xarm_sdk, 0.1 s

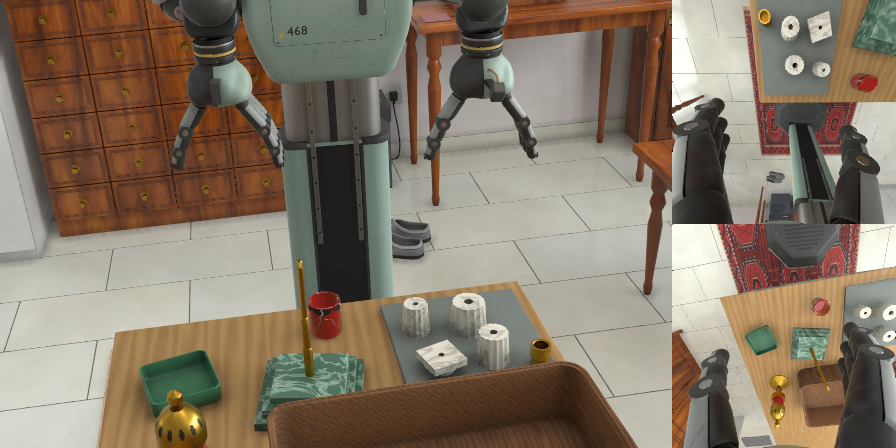R 454 -169 323, 0 0 -100, 0 100 0, 126, tips 0 -75 145, 23 74 147, 0 74 147, -23 74 147. L 438 209 299, 0 0 -100, 0 -100 0, 126, tips 0 76 145, 23 -74 147, 0 -74 147, -23 -74 147. Base. Camera 1687 -40 849, -88 2 -47, 5 100 -6
right.set_servo_cartesian([454.5, -169.2, 323.4, 180.0, 0.0, 180.0])
right.set_gripper_position(850)
right.move_thumb(0.0, -75.3, 145.1)
right.move_index(23.0, 73.6, 146.8)
right.move_middle(0.0, 73.6, 146.8)
right.move_ring(-23.0, 73.6, 146.8)
left.set_servo_cartesian([438.0, 208.8, 298.9, 179.9, 0.1, 0.0])
left.set_gripper_position(850)
left.move_thumb(0.0, 75.7, 144.9)
left.move_index(23.0, -74.0, 146.6)
left.move_middle(0.0, -74.0, 146.6)
left.move_ring(-23.0, -74.0, 146.6)
base.move(0.0, 0.0, 0.0)

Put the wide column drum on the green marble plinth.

right.set_servo_cartesian([454.7, -169.0, 323.1, 180.0, 0.0, 180.0])
left.set_servo_cartesian([438.2, 209.0, 298.6, 179.9, 0.1, 0.0])
